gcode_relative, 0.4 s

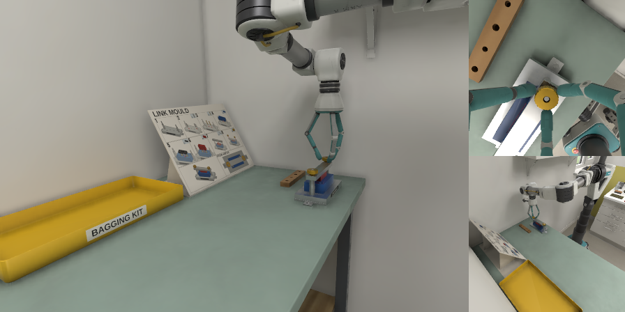R -172 -610 95, 0 0 -100, -31 95 0, 30, tips 0 -22 198, 17 11 199, -19 11 199. Base. Camera 626 -147 309, -64 -73 -22, -75 66 -4

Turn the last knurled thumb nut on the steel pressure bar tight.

G91 G1 X-0.2 Y-0.6 Z-0.2 A-0.1 B0.0 C48.3 S31.3
M100 (thumb) 0.0 1.2 0.1
M100 (index) 2.1 1.2 0.1
M100 (middle) -1.0 0.9 0.0
